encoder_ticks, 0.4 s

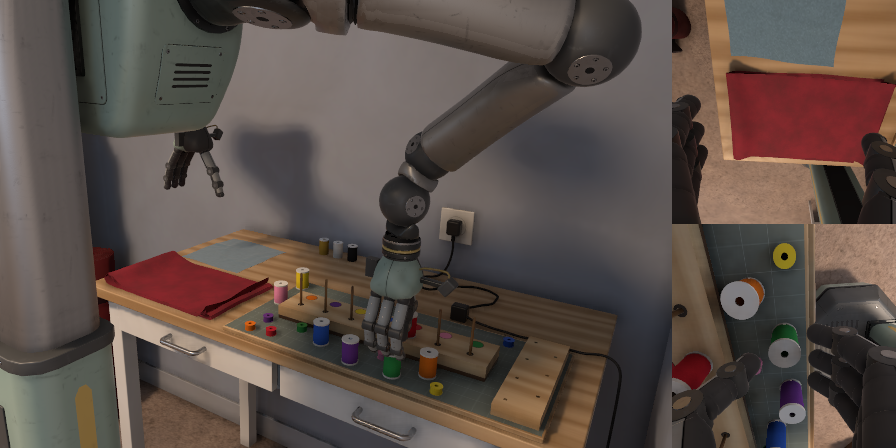R joints 75 64 -121 123 -54 -28 -39, 309 -302 74, 0 0 -100, -100 -1 0, 40, tips 0 -29 145, 23 27 146, 0 28 146, -23 27 147. L joints 102 55 -120 108 -68 0 -128, 480 319 213, 0 0 -100, 0 -100 0, 126, tips 0 76 145, 23 -74 147, 0 -74 147, -23 -74 147. Torso joints 824. Base. Camera -423 -632 501, 82 50 -28, 53 -85 3
2899,2774,675,3449,1436,1724,1604,40,0,-29,145,23,27,146,0,28,146,-23,27,147,3204,2671,681,3280,1269,2048,589,126,0,76,145,23,-74,147,0,-74,147,-23,-74,147,824,0,0,2048

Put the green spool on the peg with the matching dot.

2859,2752,669,3409,1486,1708,1567,22,0,-21,145,23,19,147,0,20,146,-23,17,147,3204,2671,681,3280,1269,2048,589,126,0,76,145,23,-74,147,0,-74,147,-23,-74,147,824,0,0,2048
